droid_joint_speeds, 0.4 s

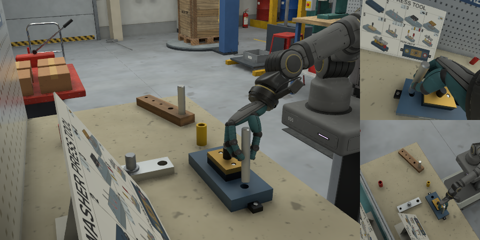R joints -73 52 -64 83 64 30 21, 587 316 105, 15 48 -87, 96 -29 0, 10, tips 13 26 104, 21 49 105, 6 50 105. Torso joints 534. Base. Camera 928 846 442, -33 -86 -38, -93 37 -3

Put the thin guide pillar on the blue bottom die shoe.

[-0.01, 0.15, -0.11, -0.15, -0.18, 0.18, 0.19, 1.00, 0.000, 0.000, 0.000, 0.000, 0.000, 0.000, 0.000, -0.002, 0.000, 0.000, 0.000, 0.000, 0.000]
